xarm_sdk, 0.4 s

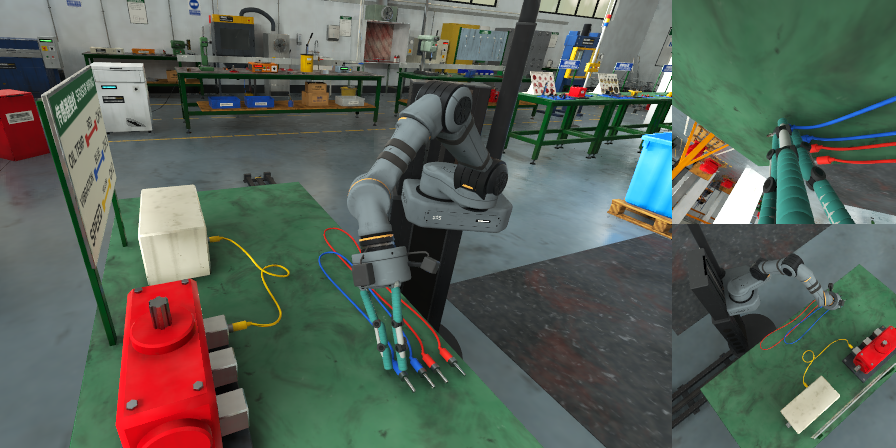R 638 -169 31, 51 24 -83, -74 -38 -56, 18. Base. Camera 1120 -276 539, -89 -3 -45, -6 100 6
arm.set_servo_cartesian([637.7, -169.3, 30.9, -146.0, -0.9, -63.3])
arm.set_gripper_position(117)
base.move(0.0, 0.0, 0.0)

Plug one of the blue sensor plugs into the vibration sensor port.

arm.set_servo_cartesian([641.9, -200.6, 69.8, -150.6, -0.7, -78.5])
arm.set_gripper_position(1)
